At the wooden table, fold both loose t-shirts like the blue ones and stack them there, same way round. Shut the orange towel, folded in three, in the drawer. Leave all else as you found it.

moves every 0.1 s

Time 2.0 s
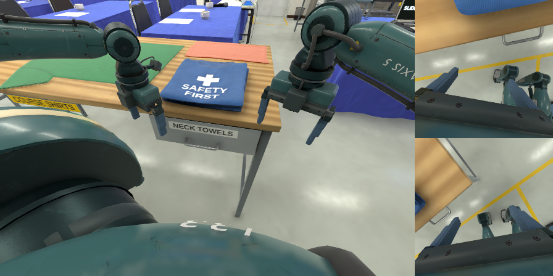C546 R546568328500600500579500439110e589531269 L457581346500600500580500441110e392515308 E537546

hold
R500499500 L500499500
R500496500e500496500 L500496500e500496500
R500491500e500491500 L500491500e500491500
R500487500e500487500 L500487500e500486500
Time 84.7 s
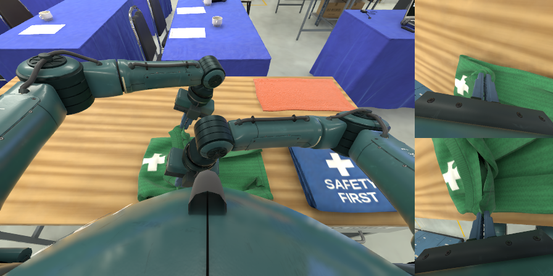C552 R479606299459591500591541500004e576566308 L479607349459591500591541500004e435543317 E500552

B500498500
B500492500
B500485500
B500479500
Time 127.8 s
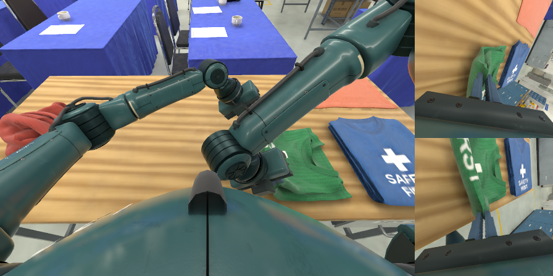C552 R541594296563576515577436500007e565513313 L541596346567574500574433501008e437564312 E500552

L502496500
hold
hold
hold
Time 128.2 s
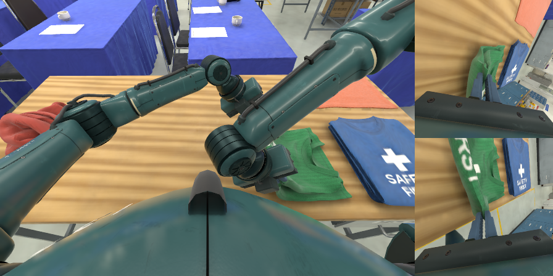C552 R542592296563576514577436500007e567512313 L541595346567574500574433501008e438563312 E500552

hold
L499500501
hold
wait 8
R500498500 L500498500
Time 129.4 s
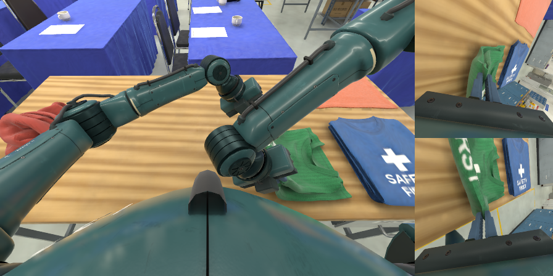C552 R542592296563576514577436500007e567512313 L541595346567574500574433501008e438563312 E500552

R500493500e500493500 L500492500e500492500
R500485500e500485500 L500484500e500484500
R500478499e501479500 L500478500e500479500
R500475499e502477499 L500475499e500477501
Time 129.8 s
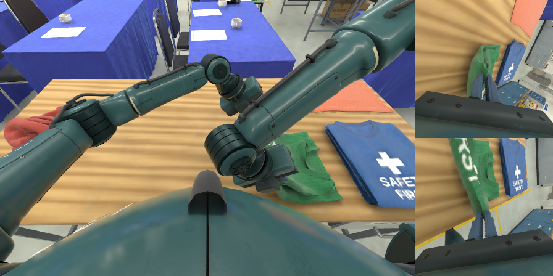C552 R542592296563576514577436500007e567513313 L541594346567574500574433501008e438564312 E500552

R500477500e501478499 L500477500e500478501
R500481500e500480500 L500481500e500481500
R500481500e500481500 L500481500e500481500
R499481500e500481500 L500481500e500481500
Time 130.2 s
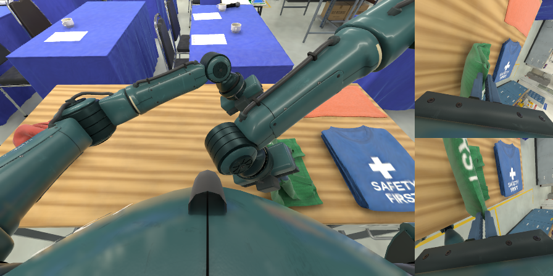C552 R542591296563576514577436500007e567512313 L541593346567574500574433501008e438563312 E500552

R500482500e500482500 L500482500e500482500
R500482500e500482500 L500483500e500483499
R500483500e499482501 L500484500e500482499
R500488500e498486502 L500488500e500484499
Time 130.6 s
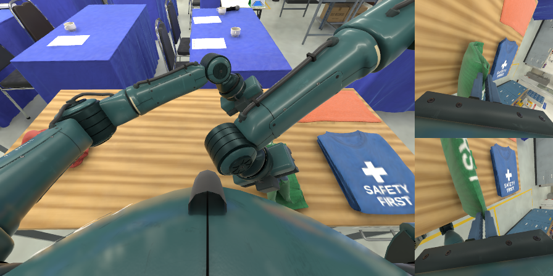C552 R542592296563576514577436500007e567513313 L541594346567574500574433501008e438563312 E500552

Re499494502
hold
hold
L500498500
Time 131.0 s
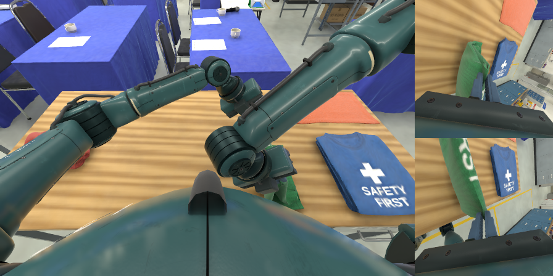C552 R542593296563576514577436500007e567513313 L541595346567574500574433501008e438563312 E500552

hold
hold
R500499500
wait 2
R502487500498499500500 L499487501500499501500
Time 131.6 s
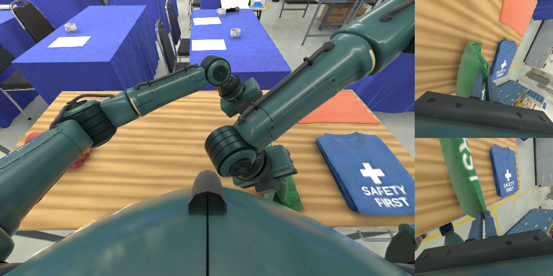C552 R542592296563576514577436500007e567513313 L541595346567575500575433501008e438563312 E500552

R505474501497499501500e514474488 L499474501500498502500
R506470501497500501500e515466484 L500469501501497502500
R506471501496500500500e516474485 L501470501501497502500
R505473503496500500500e518481486 L500472502500497502500
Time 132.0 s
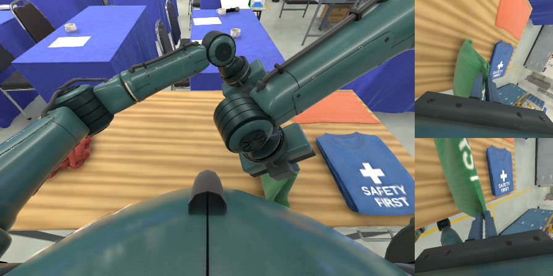C552 R544579297562578511578437504007e573501307 L541581347564576504576436504008e438556314 E500552

R505475504497500501500e515479484 L500474503499497502500
R505476505497500501500e511477482 L500476503500498502500
R504478505497499500500e510482485 L500478503500497502500
R502481505497498500500e509489489 L499480503500495502500
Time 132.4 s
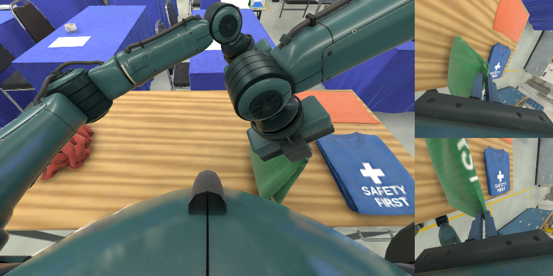C552 R546569299561579508578438508007e579493300 L541571349562579507578438508008e440549316 E500552

R501483506498496500500e506487488 L498482504500494501500
R502483507499493500500e503483485 L496484504500492500500
R501484508500490499500e504486487 L492484505500490500500
R501485510500489499500e506492490 L489485506500489500500
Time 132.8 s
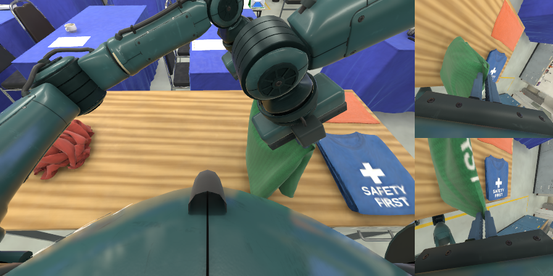C552 R547562302560579514576438519007e582487295 L539564351560579515577438518008e439544317 E500552

R501486512500489500500e507490488 L486486507500489500500
R501486514500489500500e505487486 L483486508500489500500
R500487514500489500500e506491488 L482486508500489500500
R500488515500489500500e509497492 L480487508500489500500
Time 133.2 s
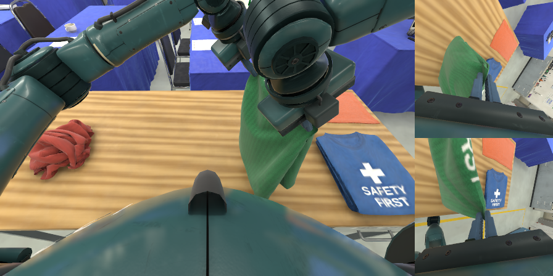C552 R547556308557579524572438531007e585483290 L531558354557579524572438531008e434540317 E500552

R501489516500489500500e510500494 L479489508500489500500
R501490517500489500500 L478490508500489500500
R500491517500489500500 L478490507500489500500
R500492517500489500500 L479492506500489500500
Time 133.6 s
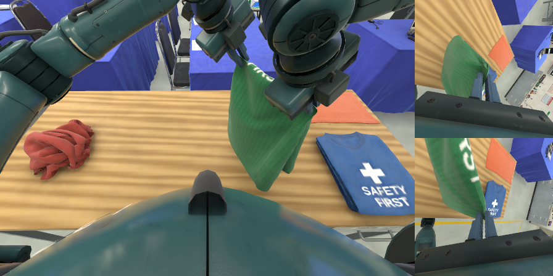C552 R547552316552579533566439543007e589483287 L521553357552579534566438543008e427537316 E500552

R500494517500489500500 L480494506500489501500
R500495517500489500500 L481495506500489501500
R500496516500489500500 L483496505501489500500
R499497516501489500500 L483496504501489499500
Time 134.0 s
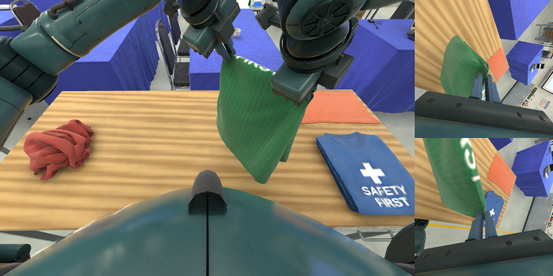C552 R547549323545579542558438554007e593486287 L513551360545578542558438553008e422536315 E500552

R498497516501489500500 L483497503501489500500
R497497517501489500500 L484497504501489500500
R496498517501490499500 L484498504501489500500
R496498517501490499500 L484498504500489500500
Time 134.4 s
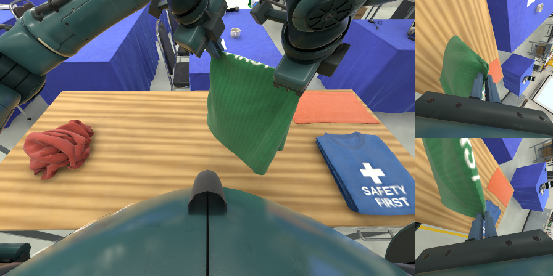C552 R546548330539578550548437561007e596488287 L506550361538578550548437561008e418535313 E500552

R495498517501489500500e504502499 L484497504500489499500
R494498518501489500500e504503500 L484497503501489499500
R493498518501489500500e505509504 L484498503501489500500
R492498518500489500495 L484498503501489500500
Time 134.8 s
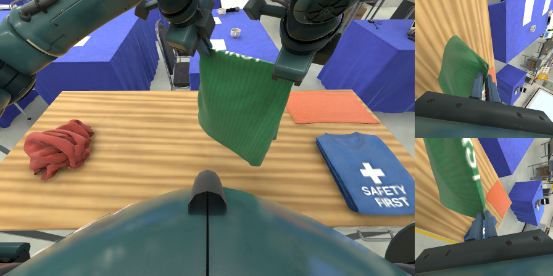C552 R543547338530577556537436568007e598490288 L499549363530577557537436567008e415534312 E500552

R492498519501489500500 L484498503501489500500
R491498519501489499500 L484498503501489500500
R490499519501489499500 L484498503501489500500
R490499520501489500500 L484499502501489500500
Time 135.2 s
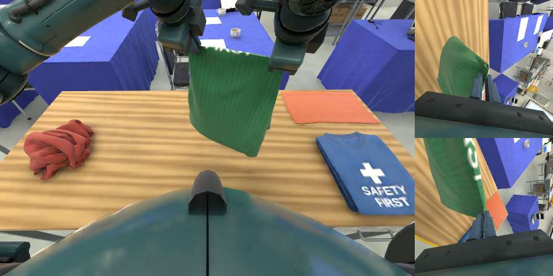C552 R539547346522576561526435572005e598493290 L493548364521576561527435571008e413533312 E500552

R490499520501489500500 L484499502501489500500
R489500520501489500500 L484499502501489500500e496495498
R488499521501488500500 L484499501501489499500
R488499521501488500500 L484499501501489499500
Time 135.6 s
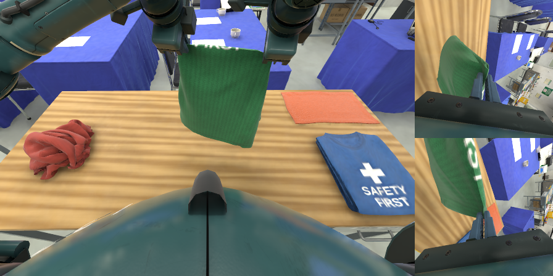C552 R534546356510575565512434574005e598496292 L485548365510575566512434574008e411532311 E500552

R488499521501489500500 L485499501501489500500
R487500521501489499500 L485499501501489500500
R488500520501490499500e495503506 L486499500501489500500
R493500513501494500500e497501503 L491500500500493500500
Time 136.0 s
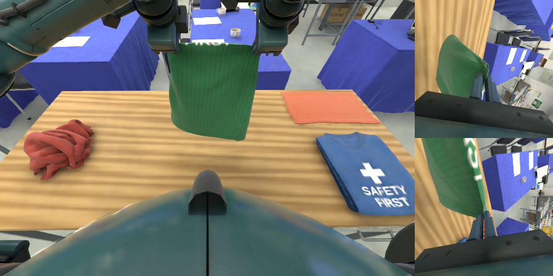C552 R529546365501574567500433574005e596498295 L479548365500574567500433574008e410532310 E500552

L497500500
R500499500500499500500
hold
R500500499
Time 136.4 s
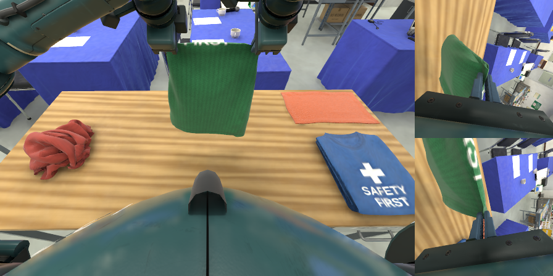C552 R528546365500574567499433574005e596498295 L479548365499574567500433574008e410532310 E500552

hold
hold
hold
hold
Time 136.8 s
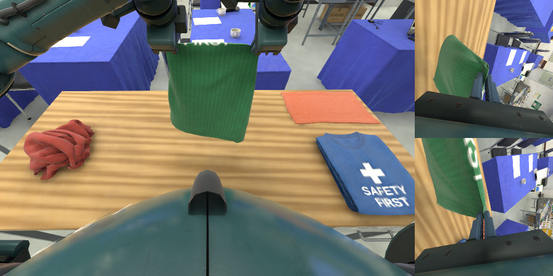C552 R528546365500574567499433574005e596498295 L479548365499574567500433574008e410532310 E500552

hold
hold
hold
hold
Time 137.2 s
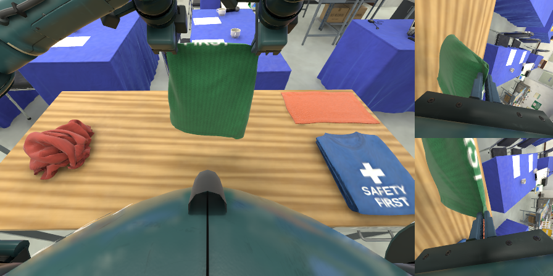C552 R528546365500574567500433574005e596498295 L479548365499574567500433574008e410532310 E500552

hold
hold
hold
hold
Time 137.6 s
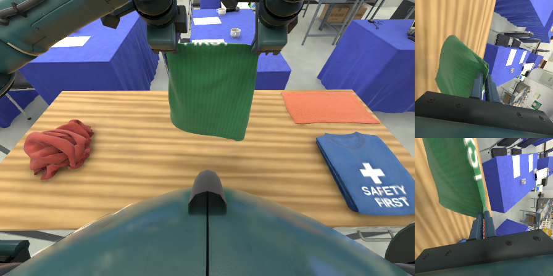C552 R528546365500574567500433574005e596498295 L479548365499574567500433574008e410532310 E500552

hold
hold
hold
hold
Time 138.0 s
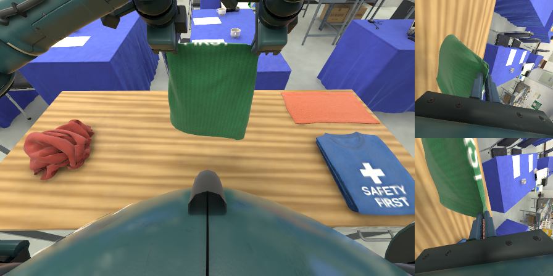C552 R528546365500574567500433574005e596498295 L479548365499574567500433574008e410532310 E500552

hold
hold
hold
hold
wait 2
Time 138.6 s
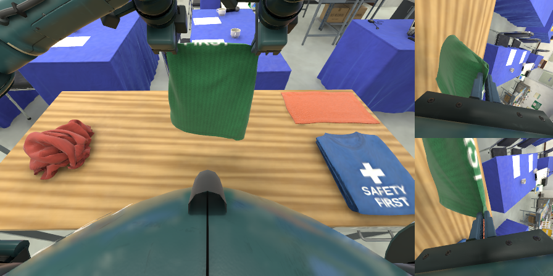C552 R528546365500574567500433574005e596498295 L479548365499574567500433574008e410532310 E500552

B500499500
B500498500
B499495500
B498493500
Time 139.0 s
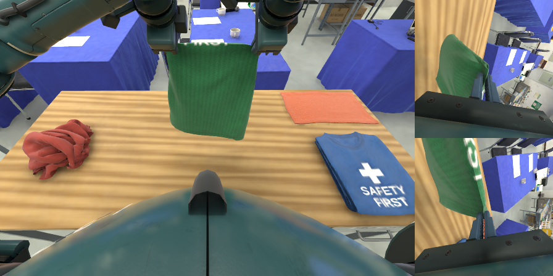C552 R528546365500574567499433574005e596498295 L479548365500574567500433574008e410531310 E500552

B498491500
B498489500
B498486500
B497484500
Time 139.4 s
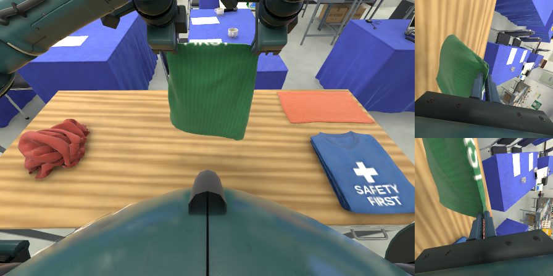C552 R528546365500574567499433574005e595498295 L479548365500574567500433574008e409532310 E500552

B497482500
B496480500
B496478500
B496477501
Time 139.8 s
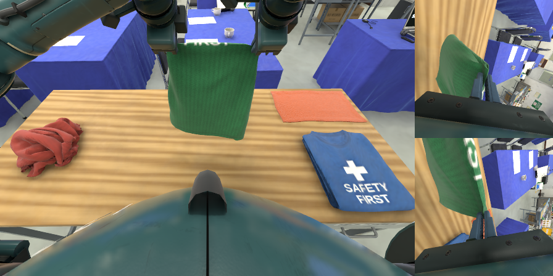C552 R528546365500574567499433574005e595498295 L479548365500574567500433574008e409532310 E500552

B495475501
B495473500
B495471500
B494469500
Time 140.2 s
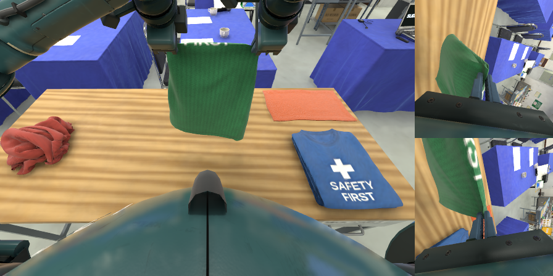C552 R528546365500574567500433574005e594498295 L479548365500574567500433574008e408532310 E500552

B494468500
B494467500
B494466500
B493465501
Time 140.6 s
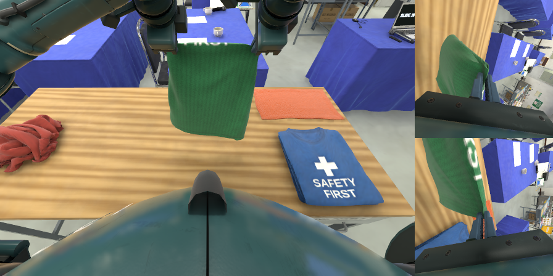C552 R528546365500574567499433574005e596498295 L479548365500574567500433574008e410532310 E500552

B493463501
B493462500
B493462500
B493462500
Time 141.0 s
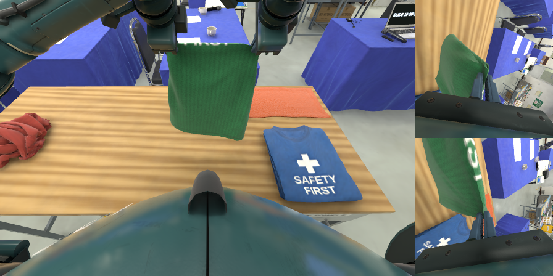C552 R528546365500574567500433574005e594498296 L479548365499574567500433574008e408532310 E500552

B493461500
B493460500
B493460501
B492460501
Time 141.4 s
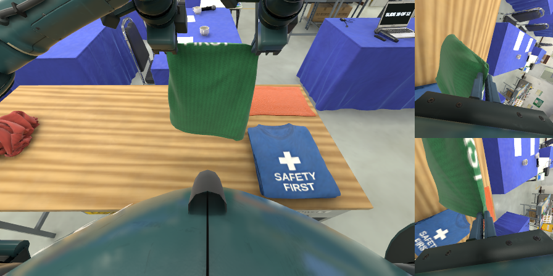C552 R528546365500574567500433574005e594498295 L479548365499574567500433574008e408532310 E500552

B492460500
B493460500
B493461500
R500500501 B493461500
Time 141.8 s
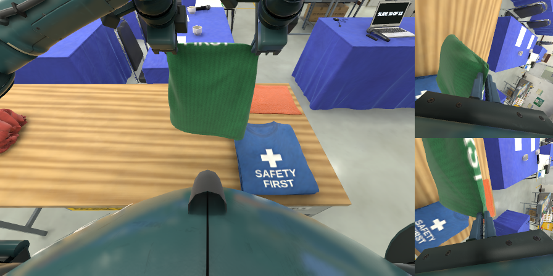C552 R528546365500574567500433574005e594498295 L479548365499574567500433574008e408531310 E500552

B493462500
B493462501
B493463501
B493464500
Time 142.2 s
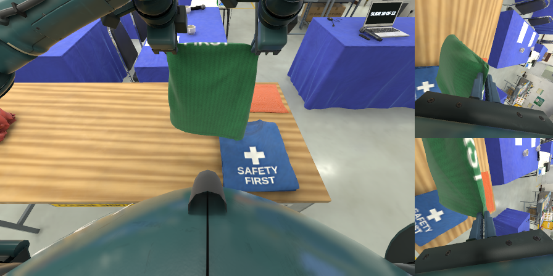C552 R528546365500574567500433574005e596498295 L479548365499574567500433574008e410532310 E500552

B493465500
B494466500
B494467500
B494469500
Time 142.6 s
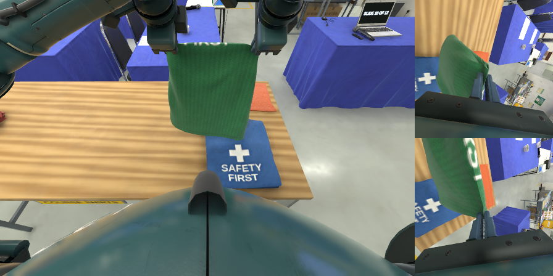C552 R528546365500574567500433574005e594498295 L479548365499574567500433574008e408532310 E500552

B494471501
B495472501
B495473500
B496475500
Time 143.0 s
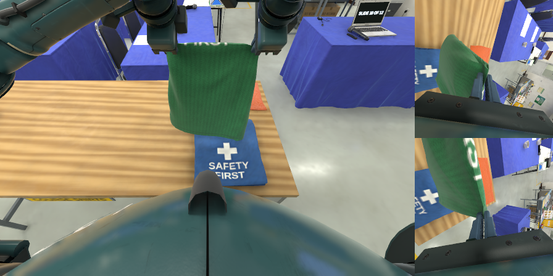C552 R528546365500574567500433574005e595498295 L479548365499574567500433574008e409531310 E500552

B496477500
B496479500
B496481500
B497484500
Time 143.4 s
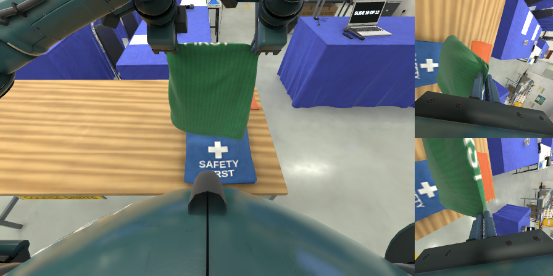C552 R528546365500574567500433574005e595498295 L479548365499574567500433574008e409532310 E500552

B498486500
B498487500
B498489500
B498492500
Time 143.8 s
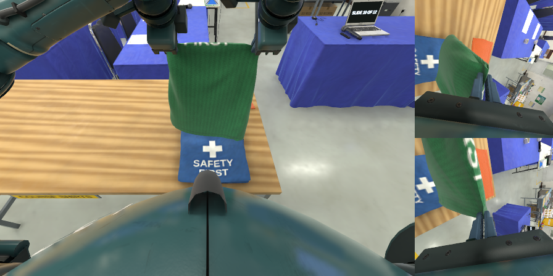C552 R528546365500574567500433574005e595498295 L479548365499574567500433574008e409532310 E500552

B499494500
hold
B500499500
hold
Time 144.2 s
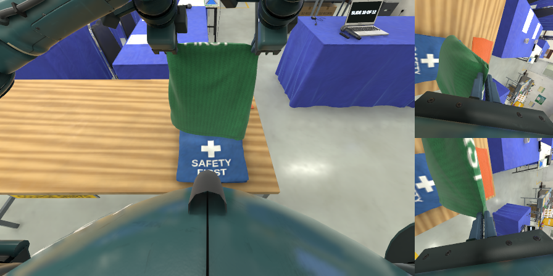C552 R528546365500574567500433574005e596498295 L479548365499574567500433574008e410531310 E500552

hold
hold
hold
hold
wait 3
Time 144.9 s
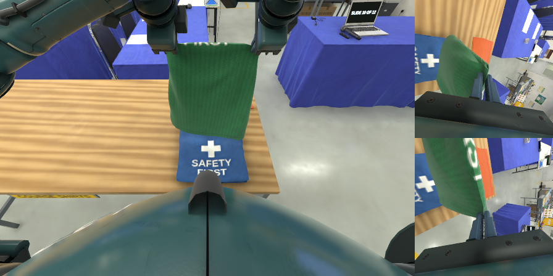C552 R528546365500574567500433574005e596498295 L479548365499574567500433574008e410532310 E500552

hold
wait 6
R500500510 L500500510
R501501520 L500500520
R501502524 L501502524
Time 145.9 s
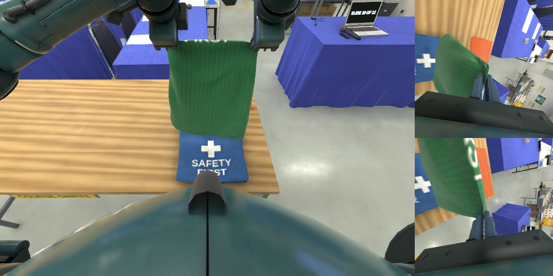C552 R529546371500575567500433575005e595499297 L479548371499574567500433574008e411532311 E500552

R500502524 L501502524
R500502523 L500501523
R501503522 L500502522500500499500
R500503523 L501503523
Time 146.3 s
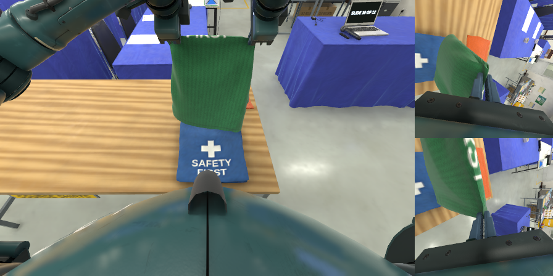C552 R529548381500575567500433575005e591502301 L479549381500575566500434575008e415532312 E500552

R501503523e489503507 L500503523e507498503
R501503522 L500503522e507497502
R500503522 L500502522
R500504522 L500504522501500499500
